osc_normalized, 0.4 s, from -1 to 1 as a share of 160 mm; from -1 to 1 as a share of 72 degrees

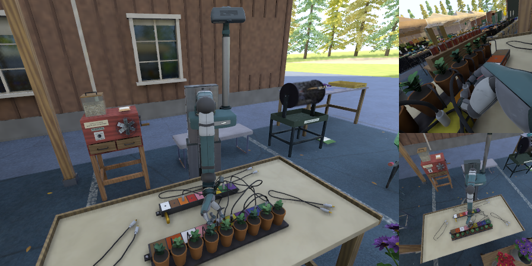R 702 -47 42, 70 47 -53, 56 -83 0, 0, tips 18 36 105, 19 57 109, 6 46 62. Base. Camera 1317 -181 712, -93 10 -37, 13 99 -5

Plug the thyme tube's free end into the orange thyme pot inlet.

[-0.100, -0.067, 0.108, -0.001, 0.002, -0.014, 0.45, -0.029, -0.223, 0.069, -0.039, 0.242, 0.074, 0.000, -0.011, 0.062, -0.001, 0.000, -0.001]
